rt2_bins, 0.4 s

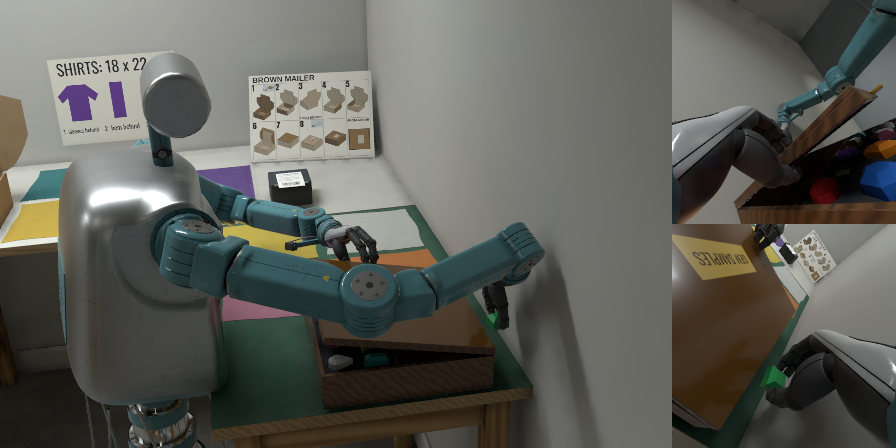R 625 -317 106, 11 -3 -99, 24 97 0, 28, tips 15 25 125, 21 66 126, 4 69 125. L 456 -56 126, 7 -83 -55, -29 51 -81, 31, tips 15 -24 124, 21 -70 126, 4 -70 125. Base. Camera -109 -1435 899, 32 86 -41, 93 -37 -5

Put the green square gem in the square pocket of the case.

0 120 116 137 128 128 128 220 128 128 128 128 128 128 128 128 128 128 128 128 128 128 128 177 128 128 128 128 128 128 128 128 128 128 128 128
